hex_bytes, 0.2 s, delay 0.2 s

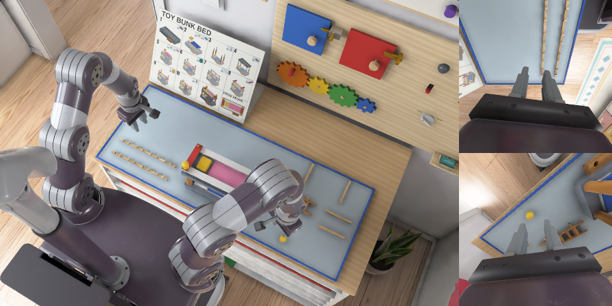R 153 1366 396, -1 100 0, -58 -1 82, 36. L -313 1319 740, 0 100 0, -62 0 -78, 30. Base. Camera 2188, -1 90 43, 100 1 0

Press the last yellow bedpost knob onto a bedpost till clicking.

7FC7DC8F78027FE8099EE8047FE7FF800800800AF8800800800
